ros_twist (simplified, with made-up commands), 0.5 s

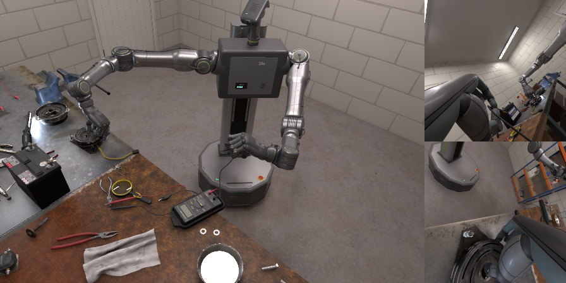R 460 -803 912, 25 -33 -91, 21 94 -29, 28, tips 18 24 148, 18 86 149, 8 53 74, -12 51 66, -26 50 61. L 709 -206 1051, -10 -87 -48, 19 46 -87, 0, tips 21 -44 128, 22 -63 130, 8 -54 74, -12 -51 67, -26 -50 60. Camera 1544 -343 1843, -74 7 -66, 6 100 4

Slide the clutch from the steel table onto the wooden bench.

right_twist: {linear: {x: 0.030, y: 0.137, z: 0.000}, angular: {x: 0.01, y: 0.03, z: -0.03}}
right_gripper: {position: 0.013}
right_thumb: {thumb_x: 0.000, thumb_y: 0.000, thumb_z: 0.000}
right_index: {index_x: 0.000, index_y: 0.000, index_z: 0.000}
right_middle: {middle_x: 0.000, middle_y: 0.000, middle_z: 0.000}
right_ring: {ring_x: 0.000, ring_y: 0.000, ring_z: 0.000}
right_little: {little_x: 0.000, little_y: 0.000, little_z: 0.000}
left_twist: {linear: {x: 0.000, y: 0.000, z: 0.000}, angular: {x: 0.00, y: 0.00, z: 0.00}}
left_gripper: {position: 0.000}
left_thumb: {thumb_x: 0.000, thumb_y: 0.000, thumb_z: 0.000}
left_index: {index_x: 0.000, index_y: 0.000, index_z: 0.000}
left_middle: {middle_x: 0.000, middle_y: 0.000, middle_z: 0.000}
left_ring: {ring_x: 0.000, ring_y: 0.000, ring_z: 0.000}
left_little: {little_x: 0.000, little_y: 0.000, little_z: 0.000}
